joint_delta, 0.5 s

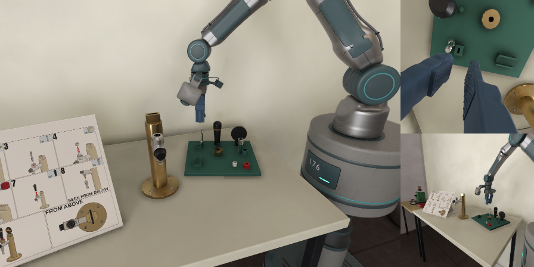R joints 30 33 100 1 47 -5, 519 -275 151, 1 1 -100, 44 90 2, 20. Torso joints 219. Base. Camera 823 519 497, -32 -84 -43, -93 36 -2

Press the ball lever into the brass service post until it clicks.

R526526512492465389500 B500500500
